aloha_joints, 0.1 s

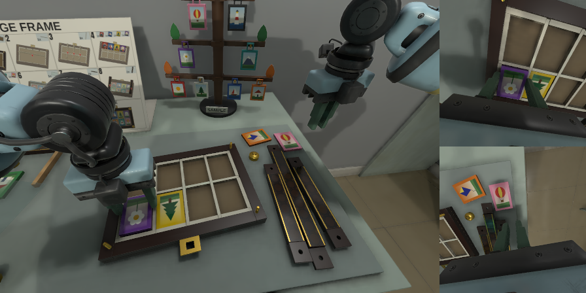R joints 136 48 -81 94 96 -104 41, 563 -279 118, 1 0 -100, 12 -99 0, 15. L joints 145 38 -99 121 -78 85 89, 437 134 51, -1 1 -100, 12 -99 -1, 54. Torso joints 222. Base. Camera 252 -9 372, 71 -8 -70, -11 -99 0
[2.523, 0.657, -1.727, 2.119, -1.357, 1.480, 1.552, 0.49, 2.367, 0.832, -1.406, 1.644, 1.675, -1.821, 0.708, 0.13, 0.222, 0.000, 0.000, 0.000]

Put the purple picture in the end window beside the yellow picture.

[2.516, 0.655, -1.732, 2.119, -1.365, 1.476, 1.553, 0.45, 2.367, 0.832, -1.406, 1.644, 1.675, -1.821, 0.709, 0.13, 0.222, 0.000, 0.000, 0.000]
